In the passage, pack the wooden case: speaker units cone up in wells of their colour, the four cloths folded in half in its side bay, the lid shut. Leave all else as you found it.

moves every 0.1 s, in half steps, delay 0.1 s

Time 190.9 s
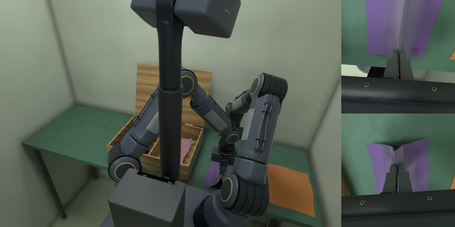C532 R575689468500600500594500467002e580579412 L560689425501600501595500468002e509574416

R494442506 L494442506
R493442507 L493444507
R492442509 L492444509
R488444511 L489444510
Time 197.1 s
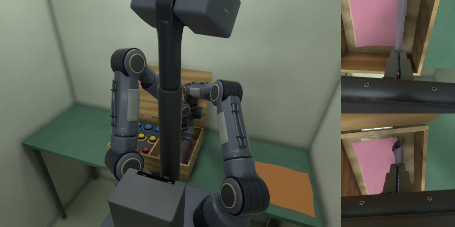C532 R528679493505600498595495468002e550590426 L513679450505600498594495468002e467561423

R480526506498500492500 L481526505499500494500
R480526506498500492500 L480526506499500494500
R478526505500500493500 L477526507498500492500
R478524505498500492500 L475526506496500491500
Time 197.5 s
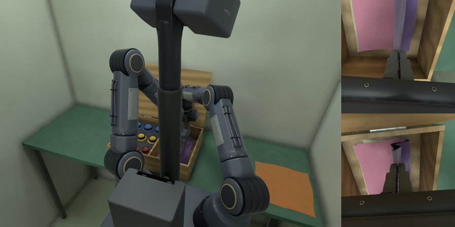C532 R523684495510599496594489468002e544596429 L508684452509600496594490467002e465563427

R475524506496500491500 L475524506496500491500
R474522508496500491500 L475522506496500491500
R474522508497500489500 L472522506497500489500
R474520508497500489500 L472520506497500489500
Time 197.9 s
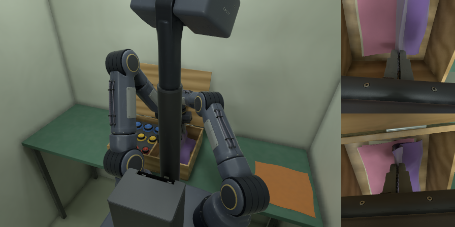C532 R518689496517598494593482468002e537604431 L503689453516598494593483468002e460565432

R474520508496500491500 L472518506496500491500
R473518509498500492500 L474518508496500491500
R473516509498500492500 L472518506496500491500
R474514508498500492500 L472516506498500492500
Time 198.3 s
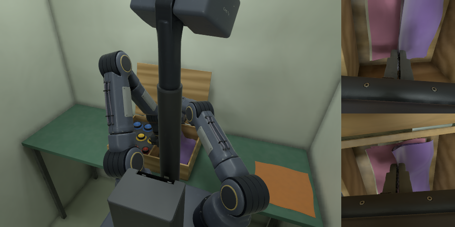C532 R512693498524597492592475469002e530615434 L497693455524597491591475468002e453568436

R477514507498500492500 L475512506498500492500
R482510503500500493500 L482510503
R489508498 L487506502498500496500
R497502498e491542499 L494504501
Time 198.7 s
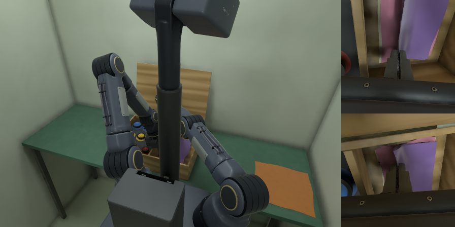C532 R507695500529595491590470469002e523632434 L492695457528595490590470469002e446571439

R499502497e496536500
Re496536500
Re496536500
R499500497498500499500e496536500 Le500500500
hold
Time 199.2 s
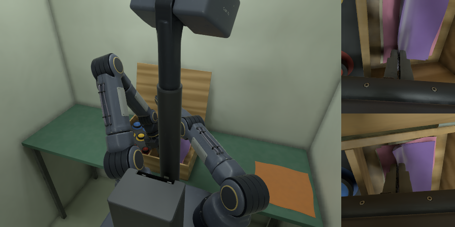C532 R507696500529595491590470469002e523633434 L492696457529595490590469469002e445572439

hold
hold
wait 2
R499502497500500500516 L499500497500500500516
hold
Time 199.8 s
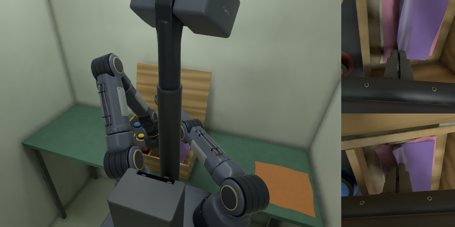C532 R507696500529595490590469469002e522638434 L492696457529595490590469469002e445572439

R501500498
hold
hold
hold
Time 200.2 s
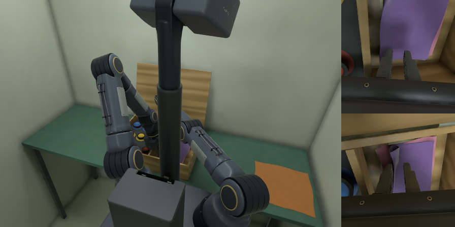C532 R507696500529595490590469469018e522638434 L492696457529595489590469469018e445572439

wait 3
R498498499 L501498498
R496486502502500504500 L501486498502500504500
R495470504502500508500e508456503 L498472499505500508500e508488484
R495452504504500512500e521408501 L498454499506500513500e516464451
R497440501507500516500e531386496 L498442499507500516500e520460437
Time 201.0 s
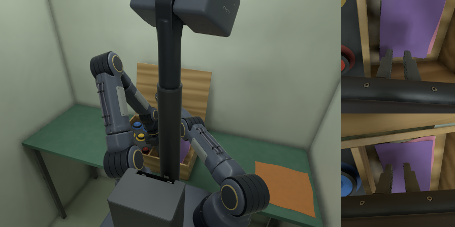C532 R507691501525596491591473469018e523634434 L491691457525596491591473468018e445570437

R506436494506500518500e540386489 L510438495506500518500e516466437
R517440492506500518500 L519440493507500516500
R532448487505500515500 L532448489505500515500
R541450483504500512520 L541452483504500512520
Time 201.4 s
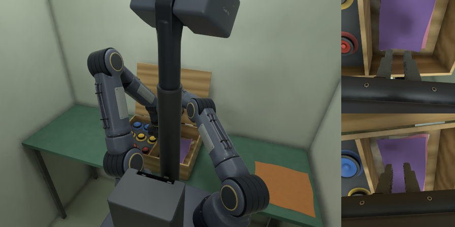C532 R509679500514599495594486468018e531611432 L494678457514599496594486467018e448562424

R546454483504500512500 L546456483504500512500
R546456483504500512500 L546456483504500512500
R540460485504500509500 L541460483503500511500
R534464486502500508500 L537464485502502508500
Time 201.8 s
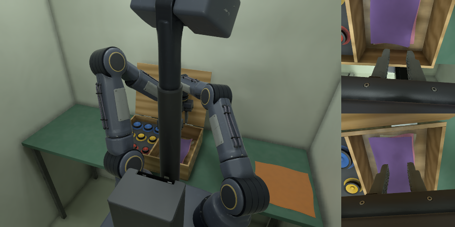C532 R519668496504600499595495468038e545592426 L504667453503600499594496467038e453559419

R528472489502500508500 L529474487501502506500
R521480492 L522482490502500504500
R512490496 L511490493
R502496497500500500500
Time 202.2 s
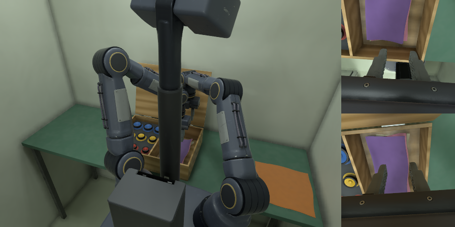C532 R523663495501600500595499468038e549587424 L509663451500600501594500467038e455559418

hold
hold
R501502498 B500499500
B500492500
L501502498 B500478500
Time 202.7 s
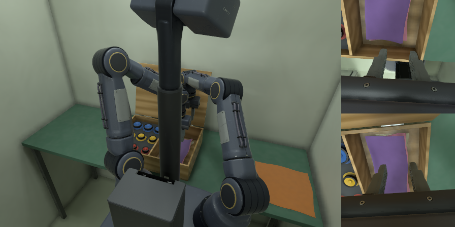C532 R523663495501600500595499468038e550587423 L509663451500600500594500467038e455559418

B501462500
B501451499
B501444499
B501444500
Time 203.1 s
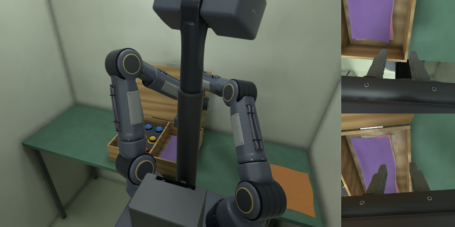C532 R537663490501600500595499467038e564587419 L523663447501600500594500467038e469559413

B501446500
B501457499
B501470499
B500485500
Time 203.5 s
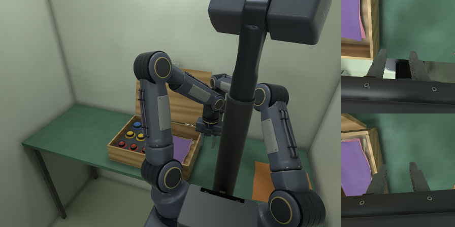C532 R561663483500600500594500467038e587587411 L546663439500600501594500467038e492559406

L496500500500500500500
hold
hold
L501502498
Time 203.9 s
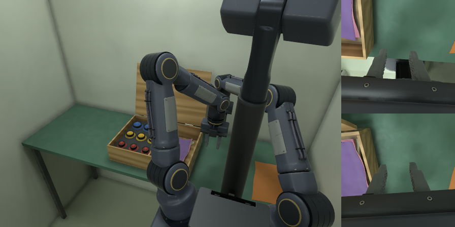C532 R562663482500600500595499467038e588587411 L547663439500600500594500467038e493559405

hold
hold
R519506488 L519506488
R541512479 L541512479
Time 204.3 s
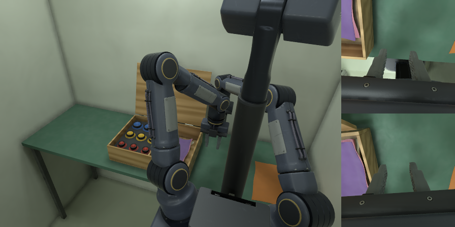C532 R562663482501600500595499467038e588587411 L548663439500600500594500467038e493559405

R567518468 L565518467
R579522460 L578522461500498500500
R584524456 L586524457
R583524457 L586526457
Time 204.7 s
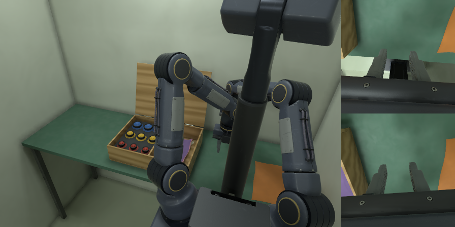C532 R577667475501600500594499467038e597581406 L562667432500600500595500468038e503560408

R586524457 L586526457
R586524457 L585524458
R586524457 L585524458
R586526457500500500500 L583528457
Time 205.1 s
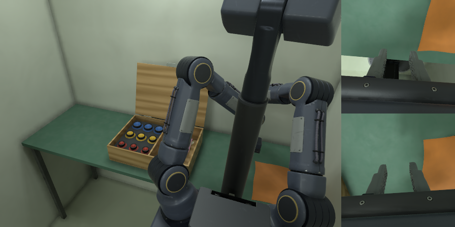C532 R595672466500600500595500467038e607576400 L580672423500600500595500468038e520563410

R582530459 L582532459
R581536461 L581536461
R581542461 L581542461
R578544461 L577544463
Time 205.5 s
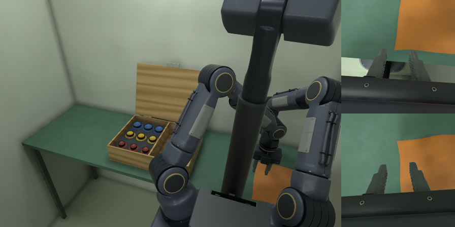C532 R615680457500600500595500467038e619575394 L600680414499600500595501468038e541571408

R578546461 L577548463
R576548465 L576548465
R573550465 L573550465
R568554467 L567554468
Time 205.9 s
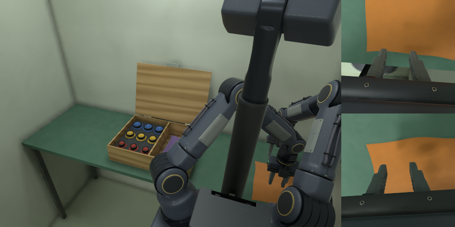C532 R630689450500600500595500467038e625577393 L615689407499600500595501468038e553579405

R548560476 L547562477
R525568487 L525568487
R508560495 L508560495
R502544497 L501544498
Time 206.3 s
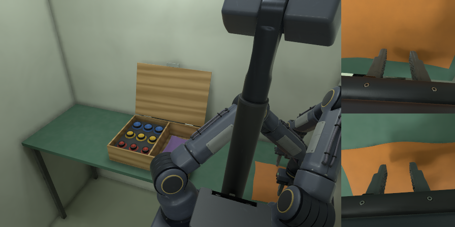C532 R638702446500600500595500467038e632583396 L624702403499600500595501468038e565591402

R498522499 L500522500
hold
L497502501
hold
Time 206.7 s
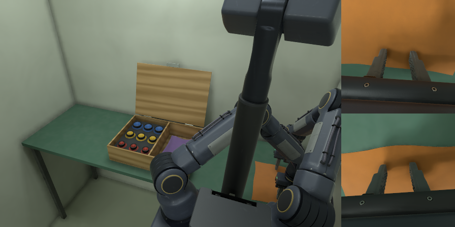C532 R639706446500600500595500467038e632586399 L624706403500600500595500468038e567594402

hold
hold
hold
R497500498 L497500498
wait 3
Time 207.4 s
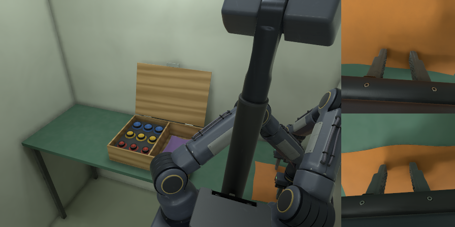C532 R638706446500600500595500467038e632586399 L624706403500600500595500468038e567594403

R498504499 L498504499
R500508500 L497508501
R501508498 L497508501
R499506497 L498506499
R498504499
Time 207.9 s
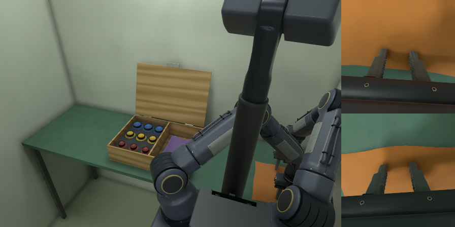C532 R639707446500600500595500467038e632587399 L623707404500600500595500468038e567595403

hold
hold
hold
R498502499 L498504499
R498506499 L498508499
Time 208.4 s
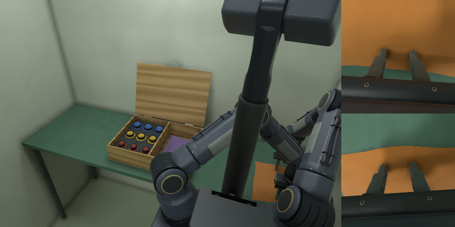C532 R639708446500600500595500467038e632587400 L623708403500600500595500468038e567595403

R498510499 L498510499
R498508499 L498508499
R499508497 L498508499
hold
R498508499500500500492 L498506499500500500492
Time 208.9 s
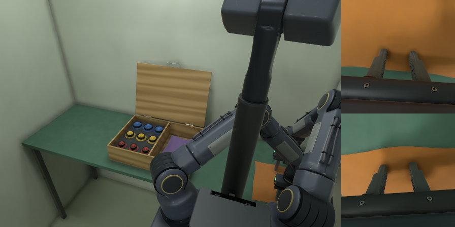C532 R639709446500600500595500467038e633588400 L623709403500600500595500468038e568595403

R498506499
hold
hold
hold
hold
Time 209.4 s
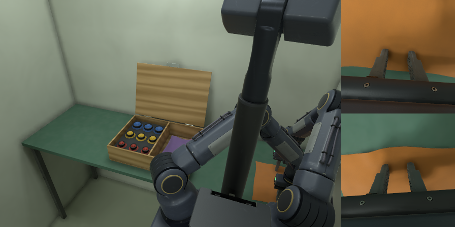C532 R638709446500600500595500467031e633588400 L623709403500600500595500468031e568595403

R499506497500500500492 L498506499500500500492
hold
hold
hold
R499506497500500500493 L498504499500500500493
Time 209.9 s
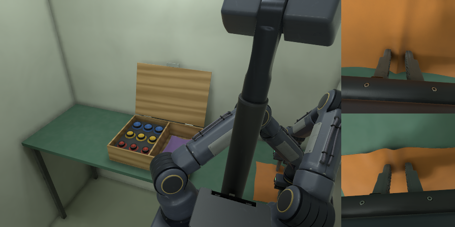C532 R639709446500600500595500467023e633588400 L623709403500600500595500468024e568596403

L498506499
hold
hold
R501506498498500499492 L498506499500500500493
hold
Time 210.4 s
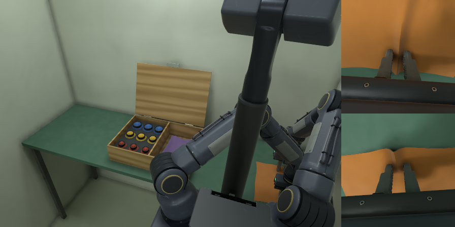C532 R638709446500600500595500467012e633588400 L623709403500600500595500468012e568596403

R501506498500500500500
hold
R501506498500500500495 L498506499500502500496
hold
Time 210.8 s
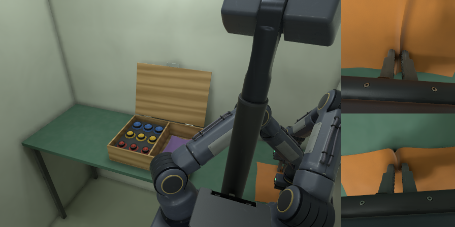C532 R638709446500600500594500467011e633588400 L623709403500600500595500468011e568596403

L497506498500500500504
hold
R498506499500500500497 L497506498500500500497
R498508499500500500497
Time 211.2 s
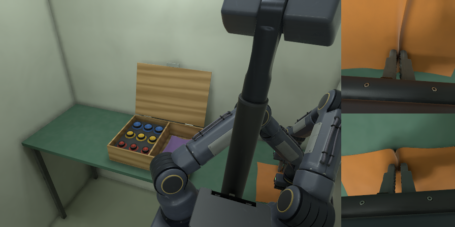C532 R639709446500600500594500467008e633588400 L624709404500600500595500467006e568595403

R498506499500500500497 L497506498500500500497
L497508498
R498506499500500500497
hold
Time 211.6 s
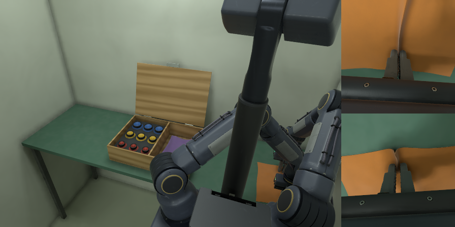C532 R639709446500600500594500467005e633588400 L624709404501600500595499467003e568595403

L497506498499500502497
hold
R497508501500498500497
hold
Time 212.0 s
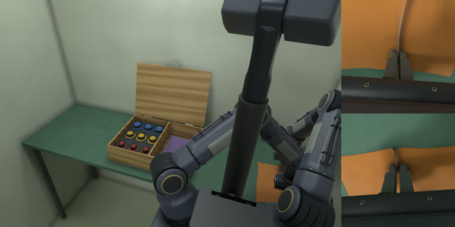C532 R639709446500600500594500467002e633588400 L624709404500600500595500467002e568596403

hold
hold
R497508501500500500497
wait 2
R497494501503500499500 L497494498
R497478501 L497478498
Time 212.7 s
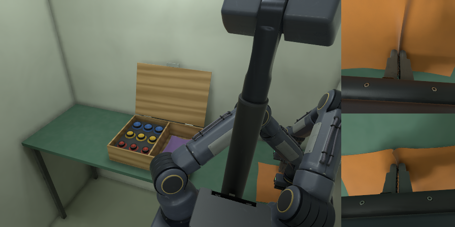C532 R639708446500600500595500467002e632587400 L623708404500600500595500467002e567595403

R499458502 L498458496
R497446501 L498448496
R499442502 L498444496
R499440502 L499442497
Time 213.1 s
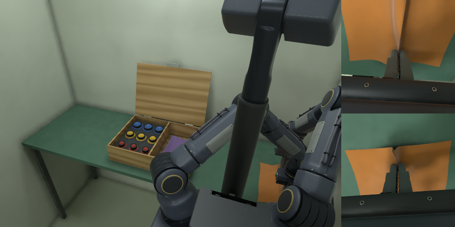C532 R639700446500600500595500467002e632583396 L623699404500600500595500467002e565591403

R498440503 L497442498
R495440504 L494442499
R487442506502500501500 L487444502502500501500
R480444509 L481446507
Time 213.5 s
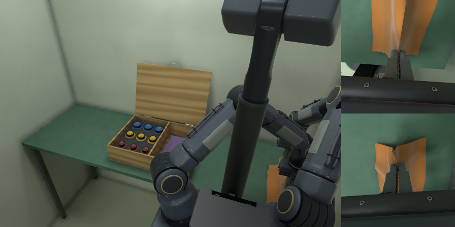C532 R638687446500600500594500467002e630577390 L623687404500600500595500467002e559584402

R473448516 L474450512
R466452521 L467456515
R460458522 L461462518
R457464523 L455466519
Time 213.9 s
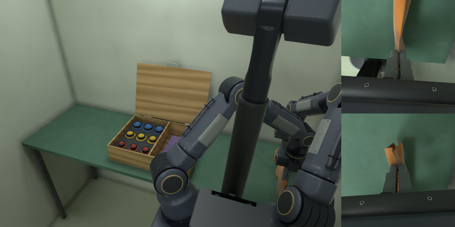C532 R632677449500600500594500467002e627573386 L617676407500600501594500467002e552577402

R455468524 L454470521
R454468525 L454470521
R453468527 L454470521
R454468525 L454470521
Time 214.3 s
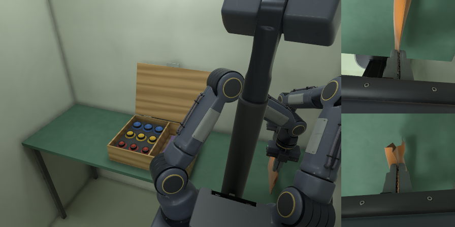C532 R622669455500600500594500467002e621571387 L607669413500600501594500467002e540570404

R454470525 L454472521
R452470524 L451472522
R451470526 L451474522
R452472524 L451474522
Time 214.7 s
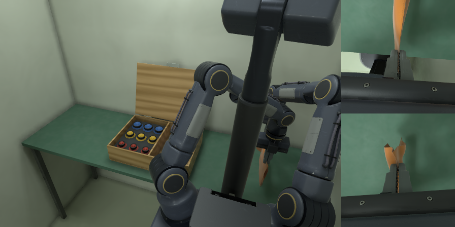C532 R613663459500600500594500467002e618571389 L598663417500600501594500467002e533566405

R452476524 L451476522
R451476526 L451478522
R449476525 L450480521
R449478525 L447480521
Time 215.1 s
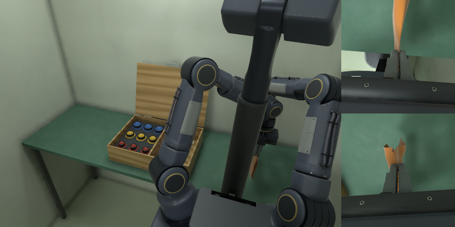C532 R603658464500600500594500467002e613571392 L589658422500600501594500467002e523562406

R446478526 L447480521
R449480525 L450480521
R453480523 L452482520
R458482519 L459484517
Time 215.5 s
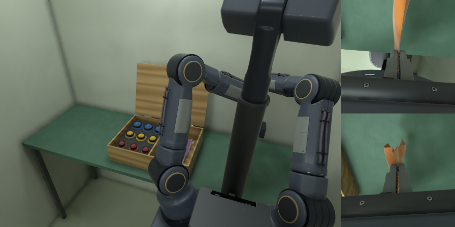C532 R593653469500600500595500467002e608572395 L578653427500600501594500467002e512560405

R466486517 L467488512
R477490511 L476492509
R489496507 L486496503
hold
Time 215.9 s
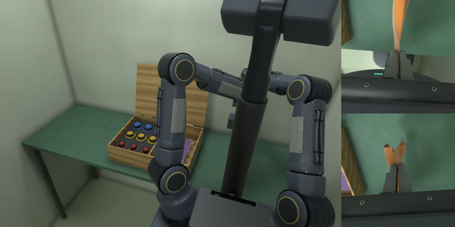C532 R586651472500600500595500467002e604574398 L572650430500600501594500467002e506559404

hold
hold
hold
hold
